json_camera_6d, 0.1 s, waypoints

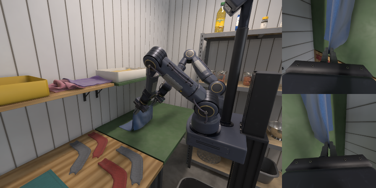R 108 90 1231, -47 68 56, -64 -70 31, 6. L -43 143 1036, -47 68 56, 65 70 -31, 6. Base. Camera 585, 1 -96 -27
{"right": {"position": [0.108, 0.090, 1.231], "rotation": [-0.603, 0.217, -0.768, -0.644, -0.700, 0.308], "gripper": 0.006}, "left": {"position": [-0.043, 0.143, 1.036], "rotation": [0.596, -0.217, 0.773, 0.650, 0.696, -0.306], "gripper": 0.006}, "base": [0.000, 0.000, 0.000]}

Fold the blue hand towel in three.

{"right": {"position": [0.138, 0.109, 1.213], "rotation": [-0.603, 0.217, -0.767, -0.646, -0.697, 0.310], "gripper": 0.007}, "left": {"position": [-0.013, 0.163, 1.019], "rotation": [0.597, -0.216, 0.773, 0.650, 0.694, -0.309], "gripper": 0.007}, "base": [0.000, 0.000, 0.000]}
